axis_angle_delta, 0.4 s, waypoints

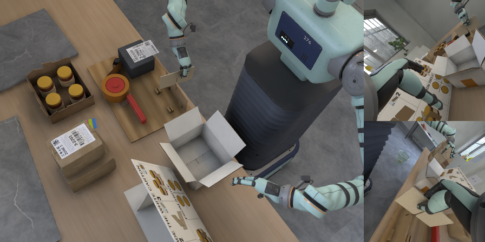R 407 -205 152, 7 9 -99, 24 96 10, 0, tips 12 32 104, 18 42 105, 4 43 105. L 524 291 237, 24 -35 -91, -51 75 -42, 81, tips 13 10 103, 18 -89 104, 3 -89 105. Base. Camera 955 411 1282, -33 -35 -88, -82 57 8

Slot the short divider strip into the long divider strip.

right position: -0.1 0.0 -0.3; rotation: 0.05 0.43 0.90 3.3; thumb: 0.4 1.9 -0.8; index: -0.2 -1.2 -0.5; middle: 0.0 -0.9 -0.5
left position: 0.0 0.0 0.0; thumb: 0.0 0.0 0.0; index: 0.0 0.0 0.0
base: 0.0 0.0 0.0
